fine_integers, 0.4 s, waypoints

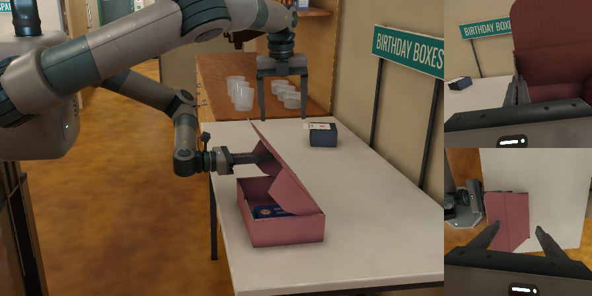R 704 -15 1124, 8 7 -99, 98 -17 6, 99. L 684 89 957, 100 6 0, 6 -100 2, 3. Base. Camera 431 -1154 1474, 8 93 -36, 100 -9 -1
70381,-1535,112365,-23975,-20182,-1632,9905,68374,8904,95741,-22010,-908,-22036,252,0,0,0

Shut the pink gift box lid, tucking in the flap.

70062,5384,109706,-22108,-22368,-7,10406,68399,9068,95683,-22032,-967,-22054,427,-1,1,5
